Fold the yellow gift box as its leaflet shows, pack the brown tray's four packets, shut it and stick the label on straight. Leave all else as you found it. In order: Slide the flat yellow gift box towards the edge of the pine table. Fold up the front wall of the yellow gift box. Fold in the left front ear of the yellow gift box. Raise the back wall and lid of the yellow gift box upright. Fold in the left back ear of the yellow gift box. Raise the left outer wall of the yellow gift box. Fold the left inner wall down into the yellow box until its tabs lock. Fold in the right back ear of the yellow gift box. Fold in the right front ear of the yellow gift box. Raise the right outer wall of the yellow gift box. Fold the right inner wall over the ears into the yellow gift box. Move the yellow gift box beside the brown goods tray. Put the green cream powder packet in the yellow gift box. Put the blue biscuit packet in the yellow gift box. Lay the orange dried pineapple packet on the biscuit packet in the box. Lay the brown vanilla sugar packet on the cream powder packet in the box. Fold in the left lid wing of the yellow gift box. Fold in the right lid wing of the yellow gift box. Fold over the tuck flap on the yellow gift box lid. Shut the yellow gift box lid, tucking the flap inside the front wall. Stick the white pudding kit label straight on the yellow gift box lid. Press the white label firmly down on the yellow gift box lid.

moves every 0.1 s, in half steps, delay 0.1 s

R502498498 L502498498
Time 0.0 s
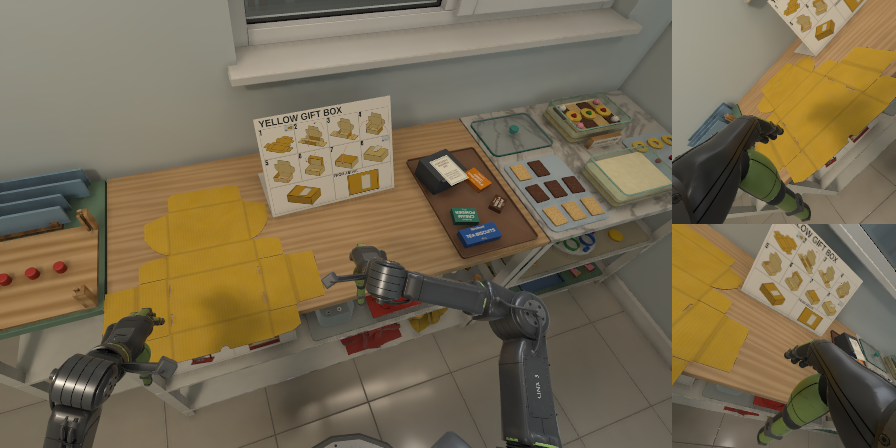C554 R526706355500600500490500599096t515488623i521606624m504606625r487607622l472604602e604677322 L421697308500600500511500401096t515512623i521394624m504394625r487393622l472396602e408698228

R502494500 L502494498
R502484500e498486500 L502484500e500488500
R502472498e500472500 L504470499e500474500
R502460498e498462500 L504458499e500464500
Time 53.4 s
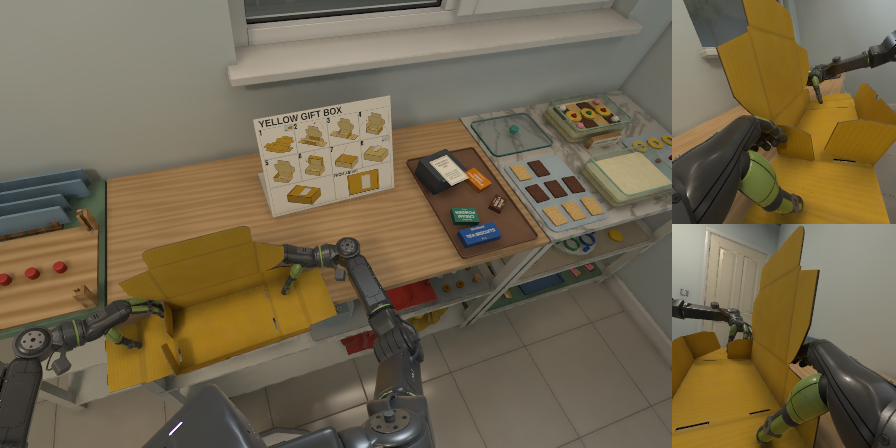C554 R471732365433562459426439529096t516487623i521599626m504606625r488607622l472605602e549708313 L402735330563577506460540418077t509503623i522412625m504409625r488409622l472407608e372707239

L535494489464446452500i500497500
Ri501500500 L511488492464456456500t501499500i499497500
L503488492464460456500
L511490492467468462500
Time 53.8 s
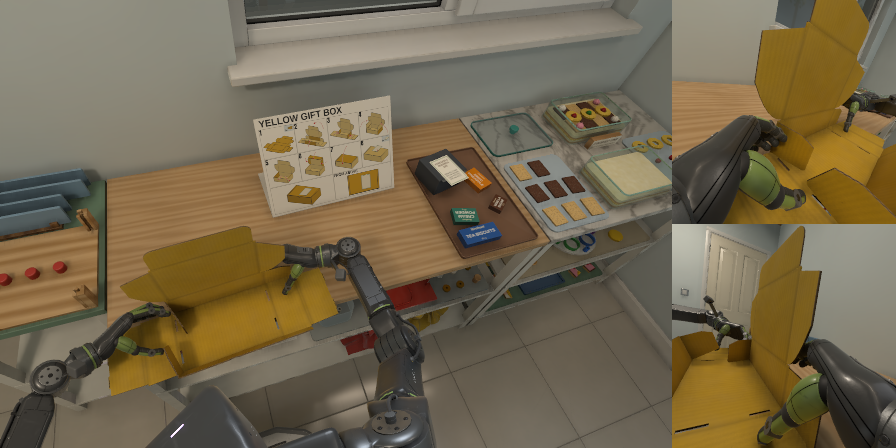C554 R471732365433562459426439529096t515488623i520599626m504606625r488607622l472605602e549708314 L409733328582555518508520402072t515497624i521410626m504409625r488409622l472407608e373709223

Ri501500500 L531492502474480473500
L550496516482494482500
L570498527491508493500
L551498522498506498500
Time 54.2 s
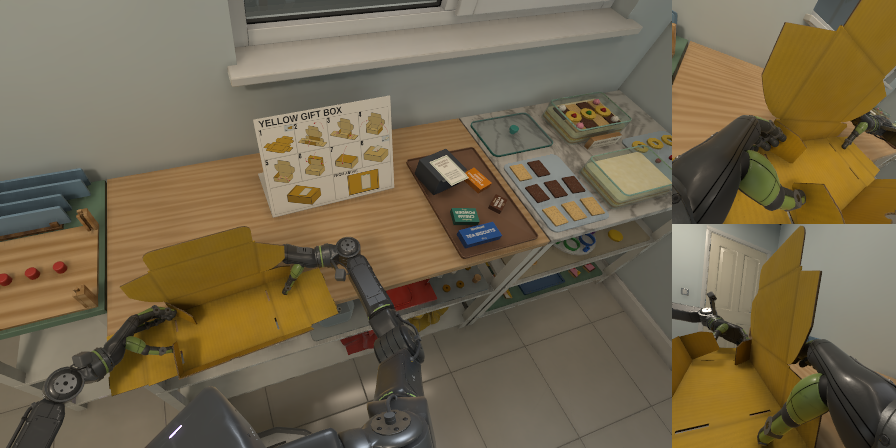C554 R471732365434562459426440529096t515488623i520600626m504606625r488607622l472605602e549708314 L417731329589542519521500402073t515497624i521409626m503410625r488409622l472407608e372708220

L483500494500484500500m501499500
L425500467500466500500i500501500
L407500450501462496500
Ri502498500 L414502443505464491500
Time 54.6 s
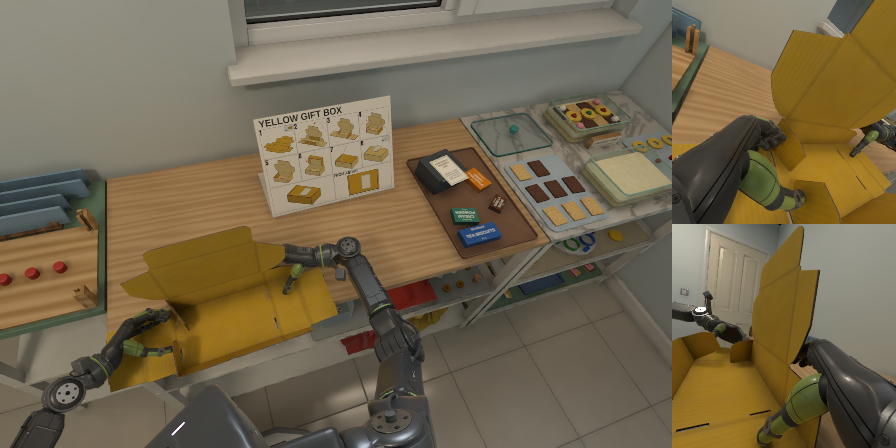C554 R471732365434562459426440529096t515488623i520600626m504606625r488607622l472605602e549708314 L411731327585542532536500407073t515497624i521409626m504410625r488409622l472407608e371706216

L423504437506470487500
L429502433510474485500
Rt484492494 L430504428510474485500
Rt485492494i501498501 L439504437508478487500
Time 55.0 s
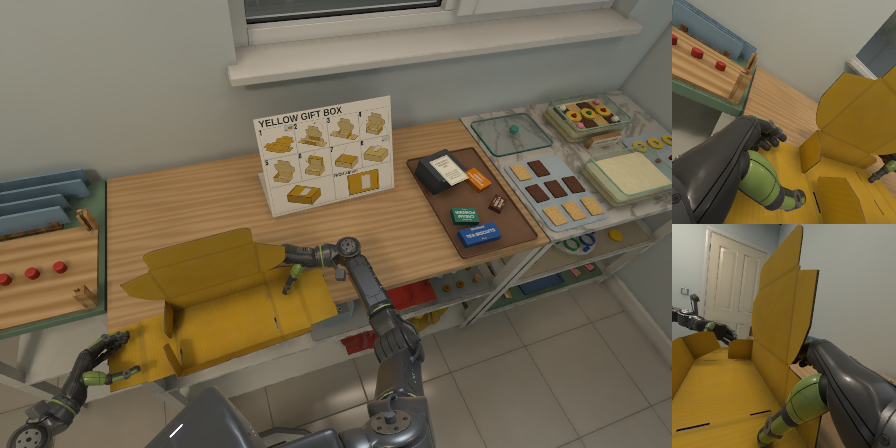C554 R471732365434563459426440529096t515488623i521599625m504606625r488607622l472605602e549708314 L393731313579531553556500417073t515497624i521409626m504410625r488409622l472407608e377705196

Ri501497501 L468502468505488491500
Rt486492494i501496501
Rt487492494i500495501 L501500504
Rt488492495i500495502
